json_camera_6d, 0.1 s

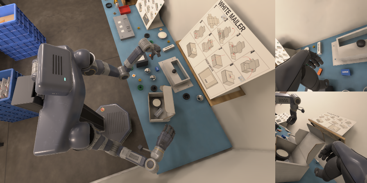R 182 244 837, 38 -30 88, 34 -84 -43, 31, tips 15 24 124, 21 70 125, 4 70 125, -13 71 121, -28 73 109. L 141 -290 1046, 2 38 93, -69 67 -26, 47, tips 15 -15 124, 21 -77 125, 4 -78 125, -12 -79 122, -28 -80 109. Base. Camera 1824, -2 -38 -93
{"right": {"position": [0.182, 0.244, 0.837], "rotation": [-0.863, -0.458, 0.212, 0.337, -0.835, -0.435], "gripper": 0.031, "thumb": [0.015, 0.024, 0.124], "index": [0.021, 0.070, 0.125], "middle": [0.004, 0.070, 0.125], "ring": [-0.013, 0.071, 0.121], "little": [-0.028, 0.073, 0.109]}, "left": {"position": [0.141, -0.290, 1.046], "rotation": [0.720, 0.636, -0.277, -0.693, 0.674, -0.256], "gripper": 0.047, "thumb": [0.015, -0.015, 0.124], "index": [0.021, -0.077, 0.125], "middle": [0.004, -0.078, 0.125], "ring": [-0.012, -0.079, 0.122], "little": [-0.028, -0.080, 0.109]}, "base": [0.000, 0.000, 0.000]}

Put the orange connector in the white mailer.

{"right": {"position": [0.182, 0.244, 0.837], "rotation": [-0.863, -0.459, 0.212, 0.337, -0.835, -0.434], "gripper": 0.032, "thumb": [0.015, 0.023, 0.124], "index": [0.021, 0.070, 0.125], "middle": [0.004, 0.070, 0.125], "ring": [-0.013, 0.071, 0.121], "little": [-0.028, 0.073, 0.109]}, "left": {"position": [0.142, -0.305, 1.071], "rotation": [0.800, 0.551, -0.238, -0.600, 0.755, -0.266], "gripper": 0.037, "thumb": [0.016, -0.024, 0.123], "index": [0.021, -0.073, 0.125], "middle": [0.004, -0.076, 0.125], "ring": [-0.012, -0.077, 0.122], "little": [-0.028, -0.079, 0.109]}, "base": [0.000, 0.000, 0.000]}
